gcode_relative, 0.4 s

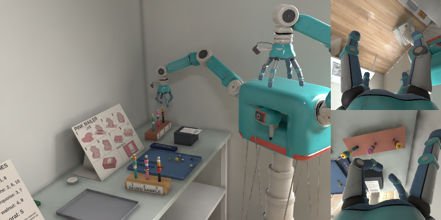R 173 -795 1016, 0 0 -100, -93 36 0, 22, tips 0 -18 111, 96 0 109, 0 18 111, -92 0 112. L 401 289 1399, 1 0 -100, 25 -97 1, 126, tips 0 73 123, 73 0 123, 0 -73 123, -73 0 123. Base. Camera 1399 1105 1713, -52 -80 -31, -83 55 -4

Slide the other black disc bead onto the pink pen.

T1 G91 G1 X30.1 Y104.9 Z-1.2 A0.0 B-0.2 C28.2 S21.7
